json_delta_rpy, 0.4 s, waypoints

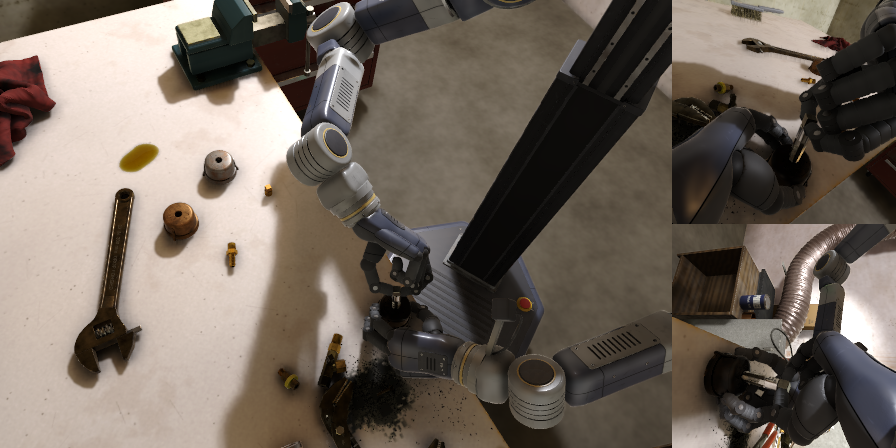R 475 -111 86, 58 43 -69, -50 86 12, 2, tips 19 34 107, 18 56 108, 7 44 63, -10 43 56, -22 42 51. L 468 -108 25, -55 -56 -62, -71 71 0, 45, tips 16 -15 125, 24 -75 125, 7 -77 125, -10 -42 56, -22 -42 51. Camera 796 -78 773, -47 -22 -86, -54 84 8

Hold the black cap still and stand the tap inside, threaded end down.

{"right": {"position": {"x": -3.3, "y": 4.8, "z": -1.0}, "rotation": {"roll": -3.5, "pitch": -1.9, "yaw": 0.1}, "grip": 0.00, "thumb": {"thumb_x": 0.1, "thumb_y": 6.3, "thumb_z": -3.0}, "index": {"index_x": 1.3, "index_y": -6.9, "index_z": -4.0}, "middle": {"middle_x": 0.0, "middle_y": 0.0, "middle_z": 0.4}, "ring": {"ring_x": -0.1, "ring_y": 0.1, "ring_z": -0.4}, "little": {"little_x": 0.4, "little_y": 0.0, "little_z": 0.1}}, "left": {"position": {"x": -0.1, "y": 0.0, "z": -1.0}, "rotation": {"roll": 0.2, "pitch": 0.0, "yaw": 0.0}, "grip": 0.32, "thumb": {"thumb_x": 0.5, "thumb_y": -12.2, "thumb_z": -1.8}, "index": {"index_x": -1.5, "index_y": 6.9, "index_z": -1.2}, "middle": {"middle_x": -0.7, "middle_y": 3.5, "middle_z": -0.4}, "ring": {"ring_x": -0.1, "ring_y": -0.2, "ring_z": -0.1}, "little": {"little_x": 0.3, "little_y": 0.0, "little_z": -0.1}}}
